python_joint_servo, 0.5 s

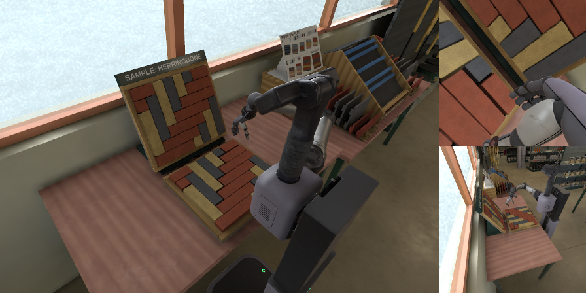R joints 103 76 89 121 -94 -84 44, 425 -223 956, -31 1 -95, 95 2 -31, 66, tips 13 0 105, 17 79 105, 3 78 105, -10 79 102. Torso joints 713. Base. Camera -177 523 1720, 53 -53 -66, -68 -73 6
arm.servo_j([1.800, 1.323, 1.553, 2.104, -1.640, -1.467, 0.775])
arm.gripper.move(0.066)
arm.move_thumb(0.013, 0.000, 0.105)
arm.move_index(0.017, 0.079, 0.105)
arm.move_middle(0.003, 0.078, 0.105)
arm.move_ring(-0.010, 0.079, 0.102)
torso.move(0.713)
base.move(0.000, 0.000, 0.000)

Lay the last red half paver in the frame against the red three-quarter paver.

arm.servo_j([1.804, 1.327, 1.554, 2.109, -1.634, -1.473, 0.776])
arm.move_thumb(0.013, 0.000, 0.104)
arm.move_index(0.017, 0.079, 0.106)
arm.move_middle(0.003, 0.079, 0.105)
